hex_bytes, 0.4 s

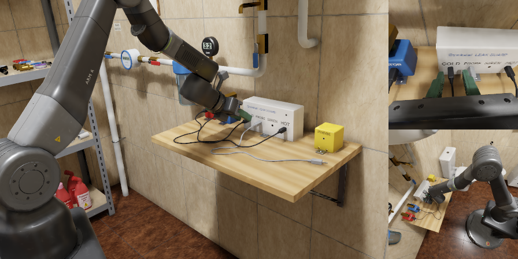R 132 386 1058, 68 59 44, 64 -17 -75, 36. Base. Camera 445, -3 37 93, 100 8 0

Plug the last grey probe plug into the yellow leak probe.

761A7F68A5C0767A43AC4800800800
